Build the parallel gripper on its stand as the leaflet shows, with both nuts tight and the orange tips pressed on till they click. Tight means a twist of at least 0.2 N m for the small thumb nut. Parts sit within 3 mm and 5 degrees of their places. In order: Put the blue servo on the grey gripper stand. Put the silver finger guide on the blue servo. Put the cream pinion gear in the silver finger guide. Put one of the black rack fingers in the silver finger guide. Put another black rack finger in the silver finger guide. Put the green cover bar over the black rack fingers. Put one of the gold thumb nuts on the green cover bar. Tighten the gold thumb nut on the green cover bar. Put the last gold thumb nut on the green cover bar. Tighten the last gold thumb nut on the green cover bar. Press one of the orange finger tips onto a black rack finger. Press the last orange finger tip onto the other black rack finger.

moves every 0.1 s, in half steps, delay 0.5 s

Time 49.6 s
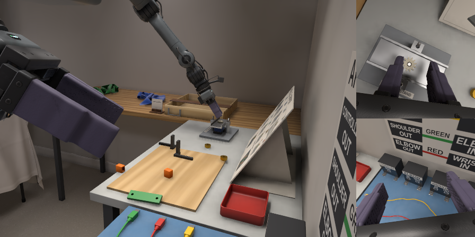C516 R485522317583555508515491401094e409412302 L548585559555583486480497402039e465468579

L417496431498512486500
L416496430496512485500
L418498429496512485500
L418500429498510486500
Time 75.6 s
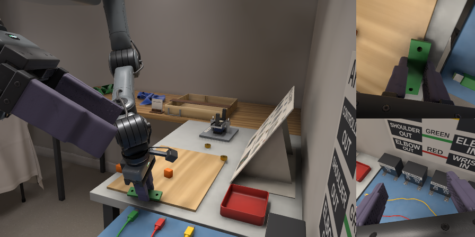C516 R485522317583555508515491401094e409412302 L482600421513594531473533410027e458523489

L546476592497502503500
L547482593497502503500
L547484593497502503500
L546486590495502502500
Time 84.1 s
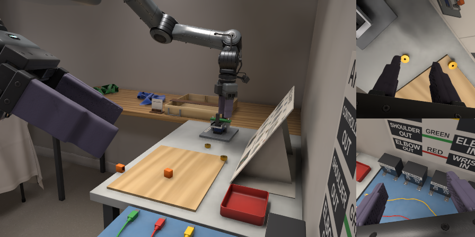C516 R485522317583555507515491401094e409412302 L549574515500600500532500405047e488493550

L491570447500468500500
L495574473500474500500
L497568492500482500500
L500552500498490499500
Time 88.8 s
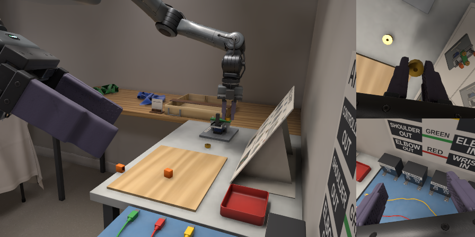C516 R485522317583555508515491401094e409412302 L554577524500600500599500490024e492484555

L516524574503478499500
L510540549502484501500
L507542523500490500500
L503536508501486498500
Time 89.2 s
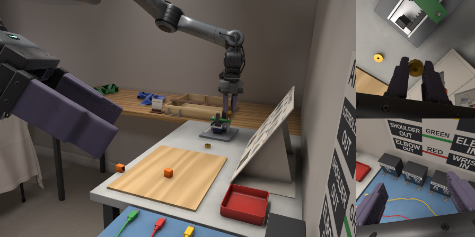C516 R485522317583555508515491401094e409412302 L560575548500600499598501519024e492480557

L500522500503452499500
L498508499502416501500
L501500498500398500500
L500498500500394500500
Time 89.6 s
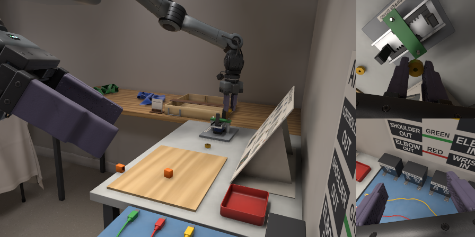C516 R485522317583555507515491401094e409412302 L562582560500600499595501532024e497481551

L500500500500394500500
L501500498498394499500
L500500500500396500500
L499500502500396500500
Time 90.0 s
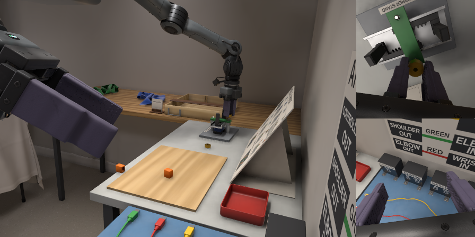C516 R485522317583555507515491401094e409412302 L562585560500600500571500570024e497484549

L500500500500394500500
L498500499500394500500
L500500500500394500500
L500500500500394500500
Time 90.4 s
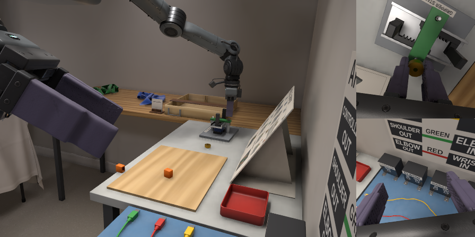C516 R485522317583555507515491401094e409412302 L562585560500600500488500599024e495487548

L501500498501394498500
L500500500501394498500
L500500500500394500500
L502500501500396500500e489526482
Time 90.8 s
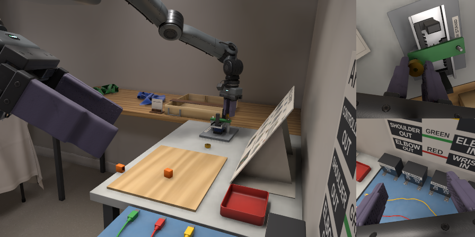C516 R485522317583555507515491401094e409412302 L562585560500600500420500560024e493490547

L503500499500396500500e477544469
L500502500500394500500e467560452
L500502500501394498500e465564437
L497500501502394501500
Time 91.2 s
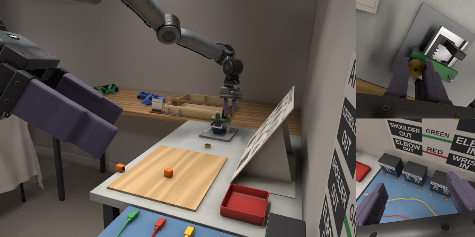C516 R485522317583555507515491401094e409412302 L562585560500600500401500483024e491494546

L497500501502394501500
L502500501503394499500
L501500498503396499500
L503498499502396501500
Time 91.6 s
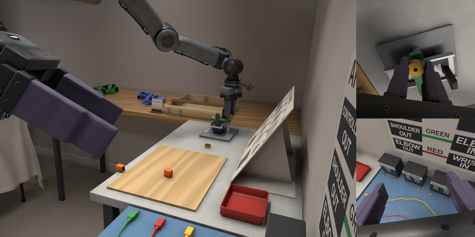C516 R485522317583555507515491401094e409412302 L563585560500600499444500417024e485505536

L504496500502394501500
L506496501504394502500
L505498503504396502500
L505498503504398502500
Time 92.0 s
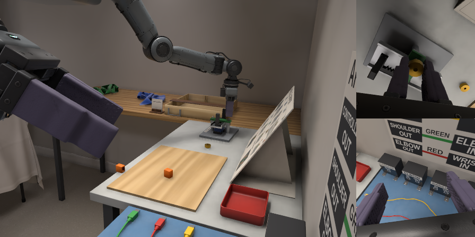C516 R485522317583555507515491401094e409412302 L562585560500600499522499402024e482512523

L504496502504412502500
L502494501504426502500
L498496504503432503500
L501496503501438503500
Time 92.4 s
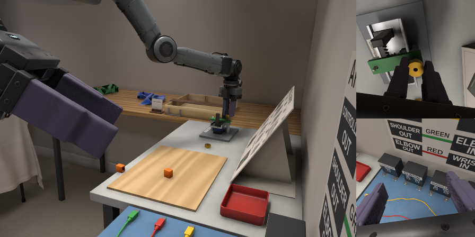C516 R485522317583555507515491401094e409412302 L562585560501600498586499449024e491508516

L504494502502444501500
L502496501502444501500
L501498498501450503500
L502498496499472502500
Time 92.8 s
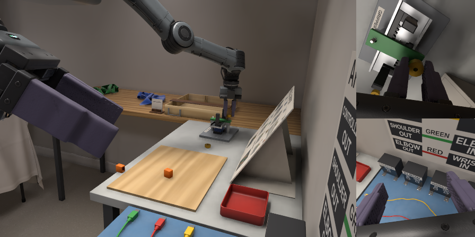C516 R485522317583555507515491401094e409412302 L562586560501600499600499509024e506495513

hold
hold
hold
hold
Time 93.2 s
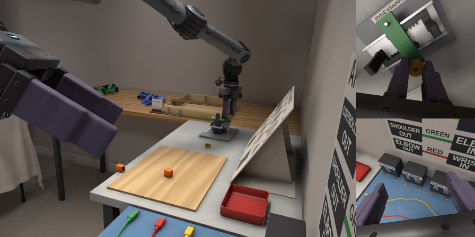C516 R485522317583555508515491401094e409412302 L562585560501600500589499545024e514482515

L498502504
L498504504
L499506502
L500506500
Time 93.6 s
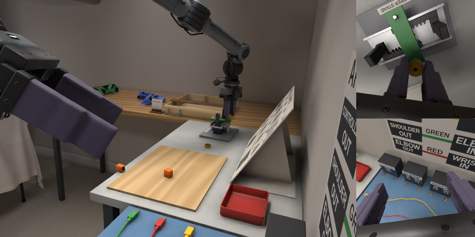C516 R485522317583555507515491401094e409412302 L563585560500600500585500552024e515481516

L499504502
L499504502
L500506500
L500508500
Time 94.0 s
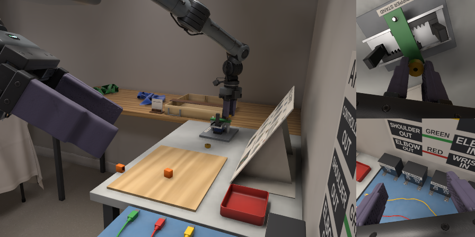C516 R485522317583555508515491401094e409412302 L562586560500600500586500552024e515481517

L500506500
L500506500
hold
hold
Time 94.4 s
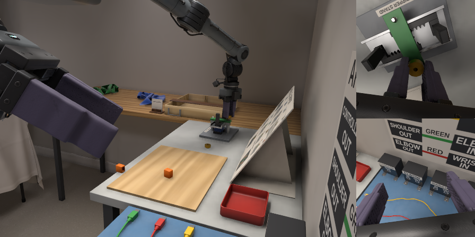C516 R485522317583555507515491401094e409412302 L562587561500600500586500552024e514482518

L500500500500546500500e504496506
L500500500500592500500
L500502500500606500500
L500502500502608501500
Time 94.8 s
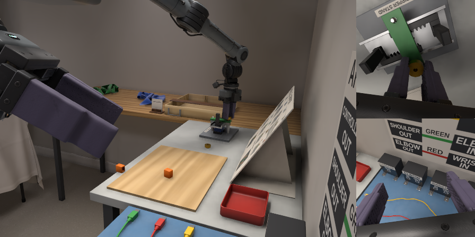C516 R485522317583555507515491401094e409412302 L562588561500600500586500552023e514482519

L500502500500608500500
L500502500500608500500
L498502499500608500500
L498502499500608500500
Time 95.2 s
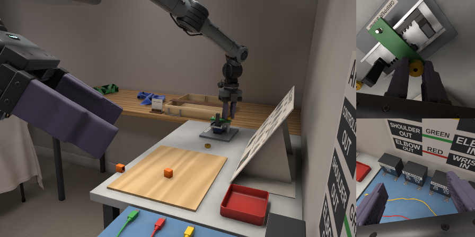C516 R485522317583555507515491401094e409412302 L562588561500600500599500490023e513482520

L497502501501608498500e488524483
L497502501501608498500
L497502501502608501500
L497502501502608501500
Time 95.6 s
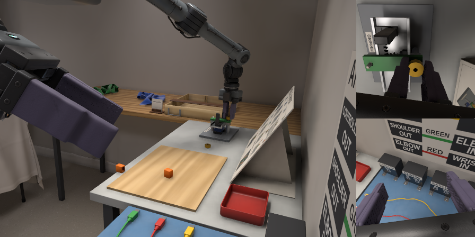C516 R485522317583555507515491401094e409412302 L563588561500600500560500420023e512485519

L497502503502608501500
L497502503502608501500
L498502504500608500500
L498502504501608498500e475532493
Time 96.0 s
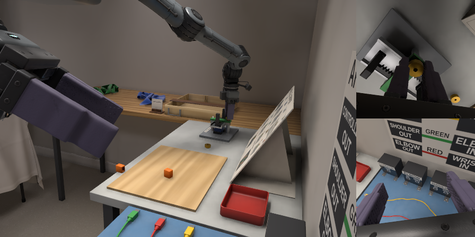C516 R485522317583555507515491401094e409412302 L563588560500600500492500400023e509490516

L498502504503608499500
L498502504503608499500
L500502504501608498500
L500502504500608500500
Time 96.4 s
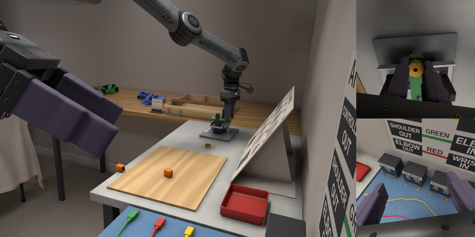C516 R485522317583555507515491401094e409412302 L562588560500600499415500447023e506494515

L500502504501610498500
L500502504501608498500
L500502504501608498500
L500502504501608498500
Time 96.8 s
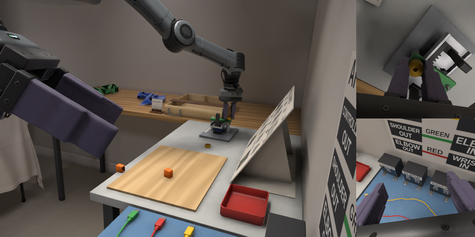C516 R485522317583555507515491401094e409412302 L562588560500600499404500527023e500501514

L500502504501608498500
L503502503501608498500
L501502503501608498500
L501502503501608498500
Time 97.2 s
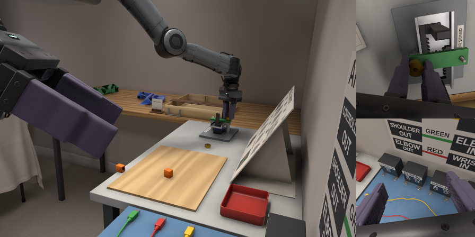C516 R485522317583555508515491401094e409412302 L562588560500600499446501584023e492507516

L501502503501608498500
L502502501501610498500
L502502501501608498500
L502502501501608498500
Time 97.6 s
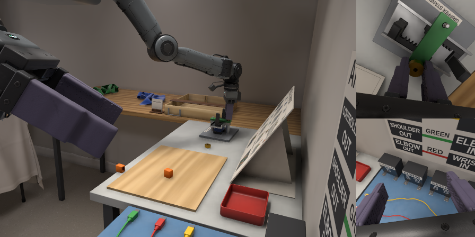C516 R485522317583555508515491401094e409412302 L562588560500600499535501594023e486511519

L502502501501608498500
L500502500501610498500e500492524
L500502500501608498500
L500502500501608498500
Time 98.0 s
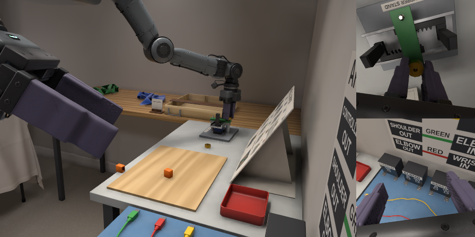C516 R485522317583555508515491401094e409412302 L562589561499600499593501538023e483511524

L500502500501608498500
L500502500500608500500e511478534
L499502502500608500500
L497502501500610500500
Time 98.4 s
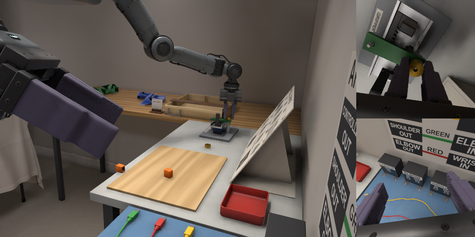C516 R485522317583555508515491401094e409412302 L562589561500600500590500457023e483509530

L497502501500608500500
L500502500500608500500
L500502500500608500500e528454531
L499502502500604500500e533448529
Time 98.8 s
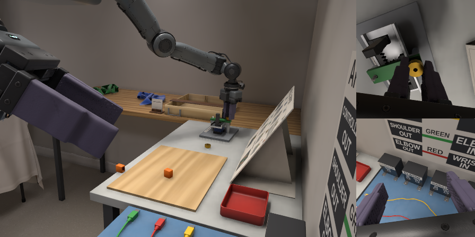C516 R485522317583555508515491401094e409412302 L563589560500600500529500404023e486504537

L499502502500580500500e529458518
L499502502501556498500
L501502503501546498500
L501502503500544500500
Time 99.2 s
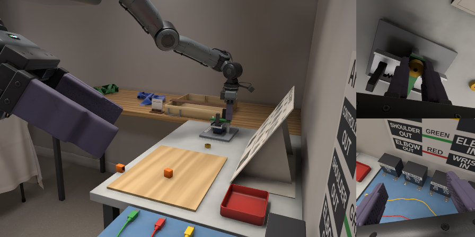C516 R485522317583555508515491401094e409412302 L563589560500600500459500409023e491496544

L501502503502544501500
L501502503503544499500
L501502503501544498500
L501502503501544498500
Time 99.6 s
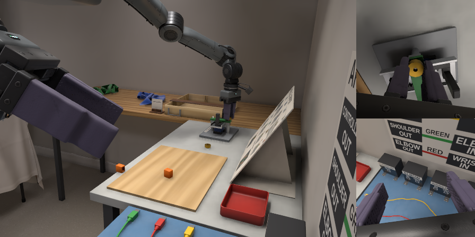C516 R485522317583555508515491401094e409412302 L562589560500600499417500444023e496488547

L503502503503546499500
L503502503503548499500
L503502503501548498500
L503502503501550498500
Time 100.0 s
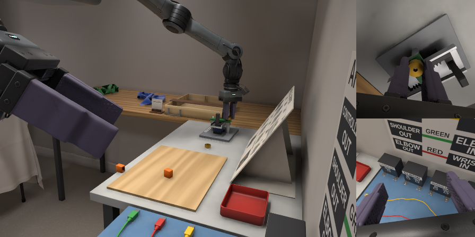C516 R485522317583555507515491401094e409412302 L562589560500600499403500475023e501481548

L501502503501552498500
L501502503503544499500
L500502504503524499500
hold
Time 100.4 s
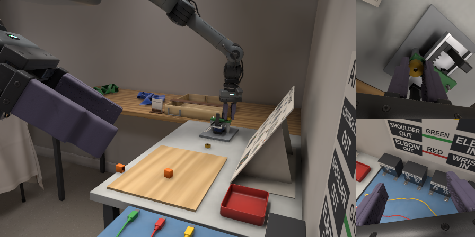C516 R485522317583555508515491401094e409412302 L562589560500600499400500507023e504473549

hold
L500502504500498500515
L500502504500498500511
hold
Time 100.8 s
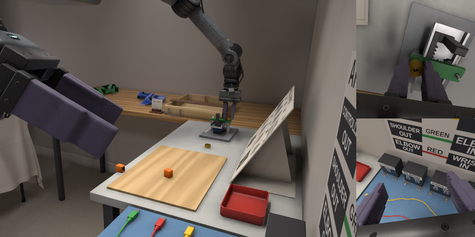C516 R485522317583555507515491401094e409412302 L562589560500600499407500537023e508466549

hold
L503502499500496500500
L503500497500464500500
L501500498500420500500
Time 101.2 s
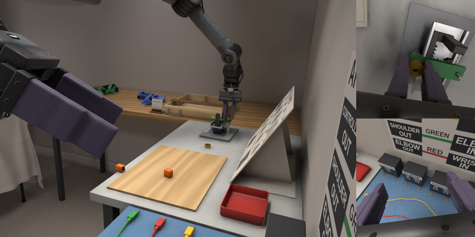C516 R485522317583555507515491401094e409412302 L562589560500600499407500537026e508466548

L499500502500396500500
L500500500500392500500
L501500498500392500500
L500500500500392500500
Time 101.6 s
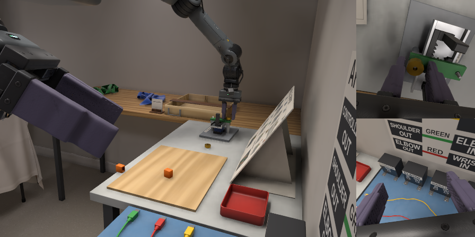C516 R485522317583555507515491401094e409412302 L562589560500600499403500526034e508467548

L500500500500394500500
L500500500500394500500
L500500500500392500500
L500500500500392500500
